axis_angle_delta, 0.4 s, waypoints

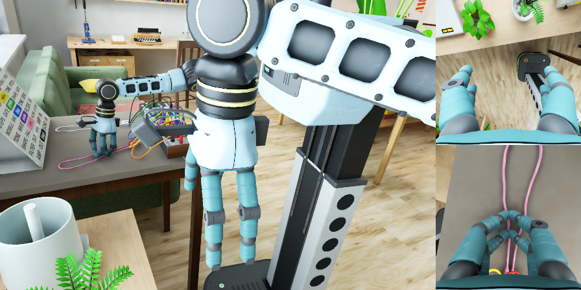R 565 -309 19, 16 10 -98, 55 -84 0, 0, tips 19 -3 132, 19 6 133, -19 4 131, -19 -5 131. L 364 363 292, 0 0 -100, 0 -100 0, 112, tips 19 66 131, 19 -66 131, -19 -66 131, -19 66 131. Base. Camera 453 622 525, -28 -85 -46, -96 27 8

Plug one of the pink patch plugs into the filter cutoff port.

right position: 3.5 2.7 -0.9; rotation: 0.55 -0.69 0.47 3.6; thumb: 0.0 2.4 -1.4; index: 0.0 -3.6 -2.5; middle: 0.0 -3.1 -2.1; ring: 0.0 3.1 -2.1
left position: 0.3 0.0 -0.1; rotation: 0.13 0.99 0.01 0.3
